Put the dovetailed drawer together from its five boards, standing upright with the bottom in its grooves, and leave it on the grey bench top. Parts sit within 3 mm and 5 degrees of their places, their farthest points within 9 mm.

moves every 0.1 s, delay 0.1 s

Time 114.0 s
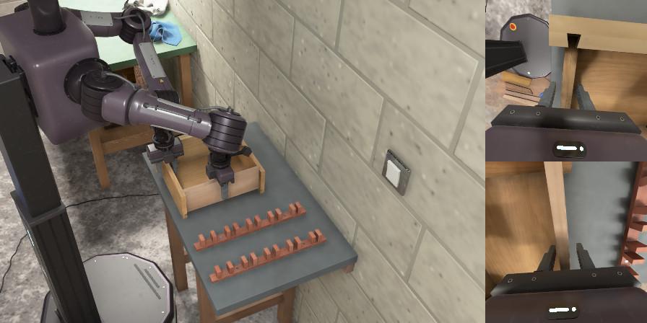C543 R483816555500600500541500409040e487703495 L438814575500600500592500540040e413708634

hold
hold
R498499500500500500460 L498499500500500500460
hold
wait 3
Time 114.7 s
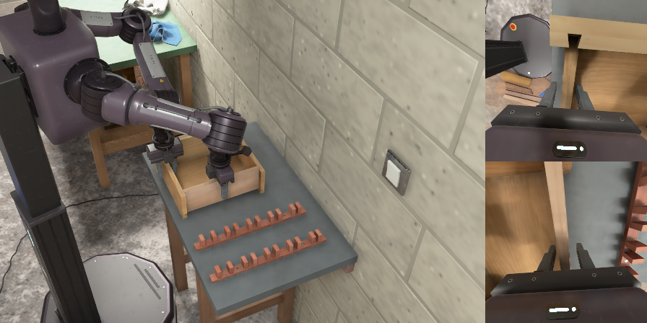C543 R483816555500600500541500409036e487703495 L437814575500600500592500540030e413708634

hold
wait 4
R499500500 L499500501
R499502500 L499501501
R499504500 L499503500
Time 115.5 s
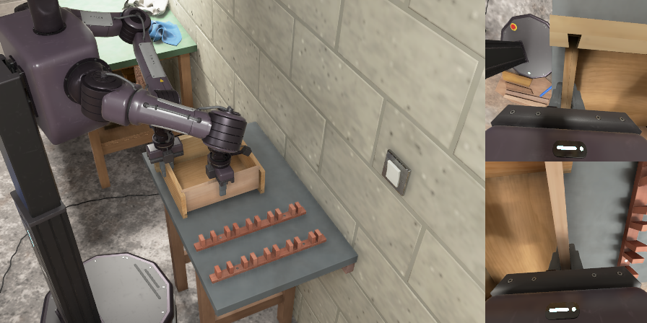C543 R483816555500600500541500409012e488703495 L437814575500600500592500540014e413708634

R499506500 L498505500
R499508500 L498506500501500498500
R499510500 L497508500
R499511500 L497509499501500497500
